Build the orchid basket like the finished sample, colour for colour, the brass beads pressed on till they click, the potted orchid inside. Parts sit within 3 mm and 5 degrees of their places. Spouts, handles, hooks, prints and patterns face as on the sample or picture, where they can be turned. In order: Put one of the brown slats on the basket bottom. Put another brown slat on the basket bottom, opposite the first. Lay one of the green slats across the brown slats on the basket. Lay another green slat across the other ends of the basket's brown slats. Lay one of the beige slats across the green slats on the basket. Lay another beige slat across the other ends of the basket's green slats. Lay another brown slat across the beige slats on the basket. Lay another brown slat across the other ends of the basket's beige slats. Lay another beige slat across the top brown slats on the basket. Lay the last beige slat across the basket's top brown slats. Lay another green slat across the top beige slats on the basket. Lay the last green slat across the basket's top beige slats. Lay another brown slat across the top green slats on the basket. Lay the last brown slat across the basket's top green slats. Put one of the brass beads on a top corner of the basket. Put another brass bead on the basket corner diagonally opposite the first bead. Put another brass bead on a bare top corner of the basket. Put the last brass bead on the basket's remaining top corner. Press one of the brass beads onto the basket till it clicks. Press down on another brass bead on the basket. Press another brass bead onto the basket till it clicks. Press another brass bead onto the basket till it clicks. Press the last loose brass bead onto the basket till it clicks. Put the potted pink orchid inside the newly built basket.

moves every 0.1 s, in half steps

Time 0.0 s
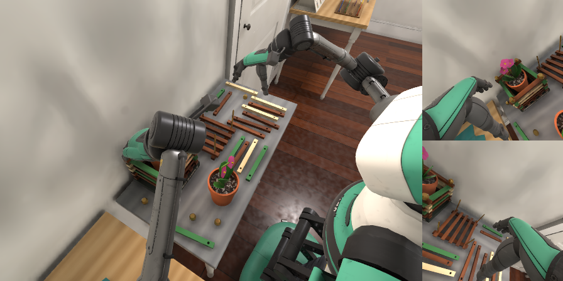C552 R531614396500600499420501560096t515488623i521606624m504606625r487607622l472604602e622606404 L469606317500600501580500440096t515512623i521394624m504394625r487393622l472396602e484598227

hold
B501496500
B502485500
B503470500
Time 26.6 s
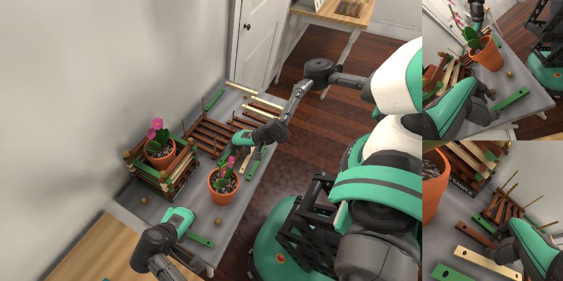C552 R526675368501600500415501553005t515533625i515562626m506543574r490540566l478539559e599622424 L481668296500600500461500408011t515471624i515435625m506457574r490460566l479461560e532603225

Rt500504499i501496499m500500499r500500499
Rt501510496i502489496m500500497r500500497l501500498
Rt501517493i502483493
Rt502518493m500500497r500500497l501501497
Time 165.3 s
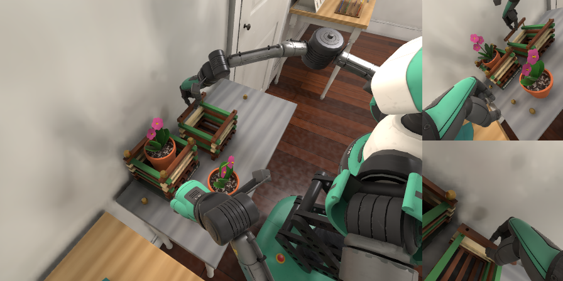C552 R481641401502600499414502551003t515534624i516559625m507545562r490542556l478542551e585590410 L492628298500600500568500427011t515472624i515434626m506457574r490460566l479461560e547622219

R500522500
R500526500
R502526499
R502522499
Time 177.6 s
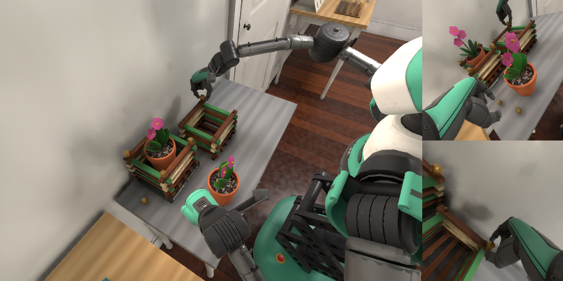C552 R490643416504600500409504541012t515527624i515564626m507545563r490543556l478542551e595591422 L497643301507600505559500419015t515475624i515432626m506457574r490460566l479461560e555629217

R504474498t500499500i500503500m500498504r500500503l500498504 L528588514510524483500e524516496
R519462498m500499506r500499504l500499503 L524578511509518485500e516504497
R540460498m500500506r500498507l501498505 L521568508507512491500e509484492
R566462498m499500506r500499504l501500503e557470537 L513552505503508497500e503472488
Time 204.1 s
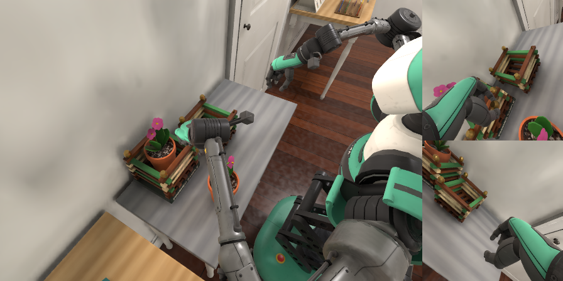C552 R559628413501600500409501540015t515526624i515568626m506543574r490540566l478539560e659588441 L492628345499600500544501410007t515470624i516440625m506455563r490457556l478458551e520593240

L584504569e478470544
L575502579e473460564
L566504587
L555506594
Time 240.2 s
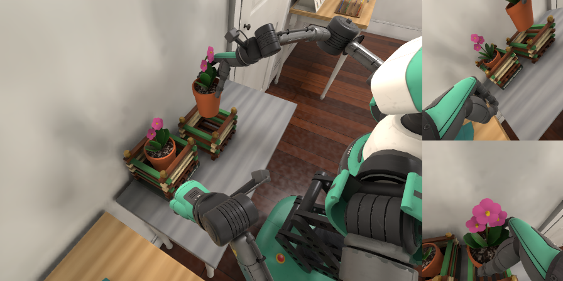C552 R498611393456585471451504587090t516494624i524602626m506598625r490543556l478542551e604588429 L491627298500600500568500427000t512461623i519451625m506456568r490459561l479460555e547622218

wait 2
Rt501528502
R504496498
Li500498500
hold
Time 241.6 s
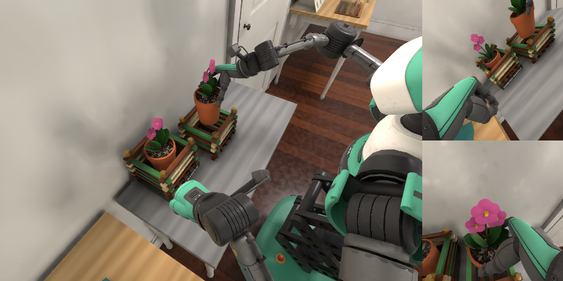C552 R499623393453583470451504587090t514494624i524602626m506598625r490543556l478542551e606593431 L491627298500600500568501427000t512461623i519451625m506456568r490459561l479460555e547622218

R502574499e502530506
R502574499t503528502
R501568502
R503558501
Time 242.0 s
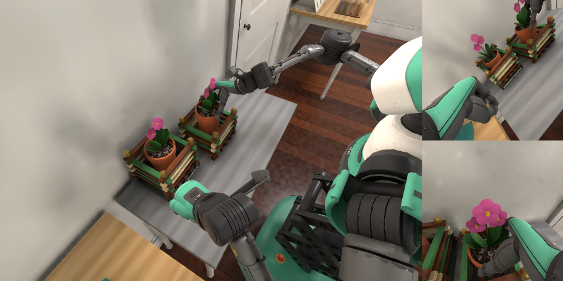C552 R499639393453583470451504587090t515494624i524602626m506598625r490543556l478542551e606600432 L491627298500600500568501427000t512461623i519451625m506456568r490459561l479460555e547622218

R503542501
R502526499
R502518499
hold
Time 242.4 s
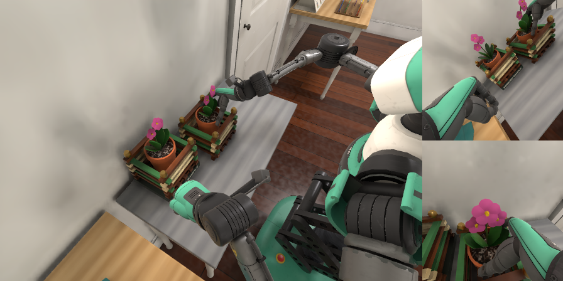C552 R499644393453583470451504587090t515494624i524602626m506598625r490543556l478542551e606604432 L491627298500600500568500427000t512461623i519451625m506456568r490459561l479460555e547622218

R500500500
R500498500 Lt501497499
hold
Rt499500500i501507497m500507500 Li500497500
Rt498491497m500511498 Li500497500
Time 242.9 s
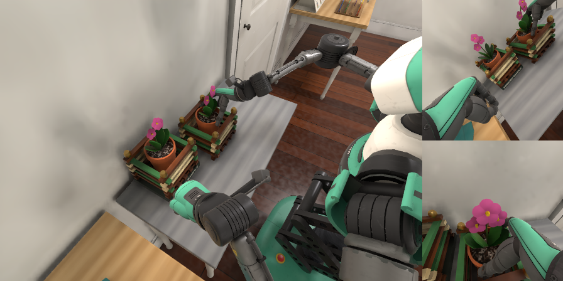C552 R499645393453583470451504587093t514493624i524604625m506600626r490543556l478542551e606604432 L491627298500600500568501427000t512461623i519451625m506456568r490459561l479460555e547622218

Rt498493498i501507498m501511499 Li500497500
Ri501506498m501510498 Li500498500
R500502500t500498499i500507497m500504500
Rt500499500i498504499m498502501
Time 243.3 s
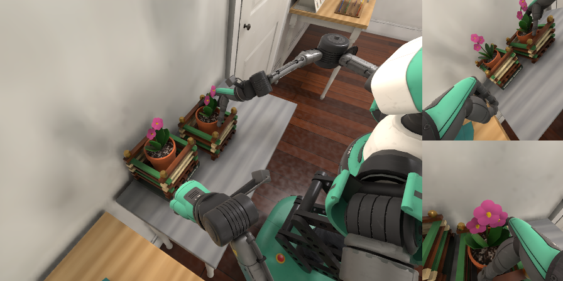C552 R499645393453583470451504587096t513487622i524611622m507611624r490543556l478542551e606604432 L491627298500600500568501427000t512461623i519451625m506456568r490459561l479460555e547622218

Rm498500501
Ri498500500m498500500
hold
Rm499500500
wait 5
R501500502
hold
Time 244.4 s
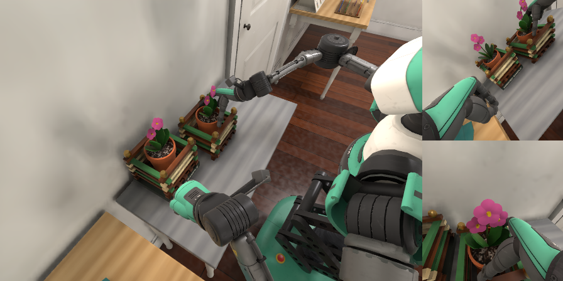C552 R499645393453583470451504587096t513486622i522612622m504611625r490543556l478542551e606604432 L491627298500600500568501427000t512461623i519451625m506456568r490459561l479460555e547622218

hold
hold
R505488502e503488503 Lt501499500i501496501
R511476506e511482506 Lt501508501i500487503m500500502r499500502l500500502
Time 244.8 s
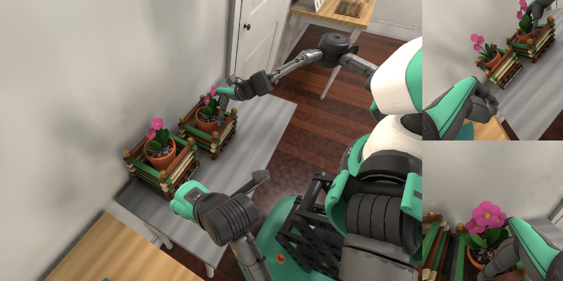C552 R499643394453583470451504587096t513486622i522612622m504611625r490543556l478542551e606603432 L491627298500600500568500427000t513461623i519451625m506456568r490459561l479460555e547622218

R518462512e520480511 Lt501519501i499475503m500500505r500501505l500500503
R524448516e525478513 Lt501520500i498472501m500500506
R535436522e536474517 Lt501514500i498479500r500501503
R544424527e545468518 Lt501505500i498494497l500500502
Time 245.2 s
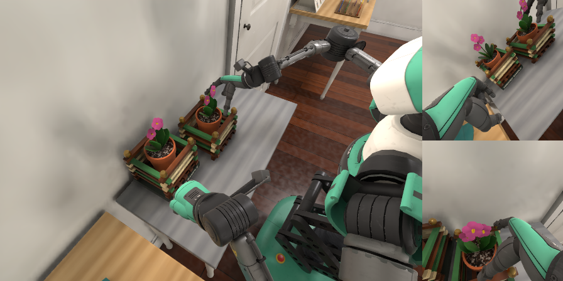C552 R505632398453583470451504587096t513486622i522612622m504611625r490543556l478542551e612599435 L491627298500600500568501427026t514481624i517424627m506456574r490460566l479460558e547622218

R556436535 Li498500498
R566456542 Lt500499500i498503498l500501501
R573478549 Lt500498500
R573492549
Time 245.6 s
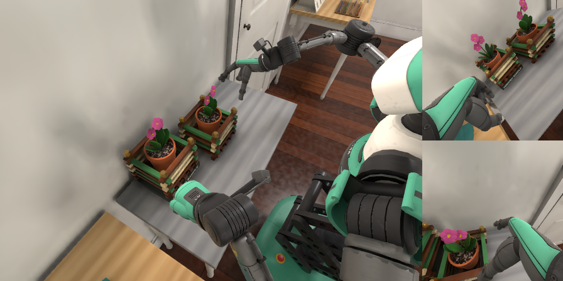C552 R519624407453583470451504587096t513486622i522612622m504611625r490543556l478542551e626596441 L491627298500600500568501427023t514480624i515427625m506456575r490460566l478461559e547622218

R560500538 Li500501500
R539500525e549498507
R518500512
Lt501499500
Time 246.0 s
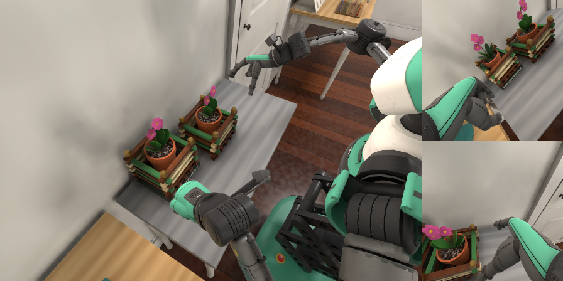C552 R526624412453583470451504587096t513486622i522612622m504611625r490543556l478542551e637596443 L491627298500600500568501427022t514479624i515427625m506456575r490460566l478461559e547622218

hold
hold
hold
hold
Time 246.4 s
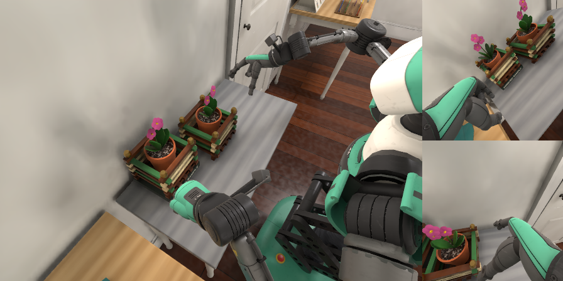C552 R526624412453583470451504587096t513486622i522612622m504611625r490543556l478542551e637596443 L491627298499600500568501427022t515479624i515427625m506456575r490460566l478461559e547622218

hold
hold
hold
hold
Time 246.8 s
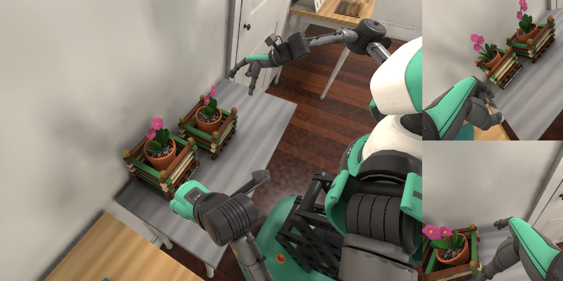C552 R526624412453583470451504587096t513486622i522612622m504611625r490543556l478542551e637596443 L491627298500600500568501427022t515479624i515427625m506456575r490460566l478461559e547622218

done
